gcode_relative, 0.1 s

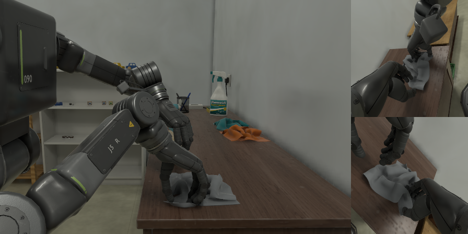R 417 -78 817, -1 0 -100, 97 25 0, 35, tips 15 22 124, 21 71 125, 4 72 125, -13 72 121, -28 75 110. L 393 56 877, -1 0 -100, -74 67 1, 24, tips 15 -27 124, 21 -66 125, 4 -66 125, -12 -67 121, -28 -69 109. Base. Camera 377 -670 1108, 4 98 -18, 100 -4 1

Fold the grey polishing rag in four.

T1 G91 G1 X-0.1 Y0.0 Z-1.0 A0.0 B0.0 C0.0 S34.5
T2 G91 G1 X0.0 Y0.0 Z0.0 A0.0 B0.0 C0.0 S24.3
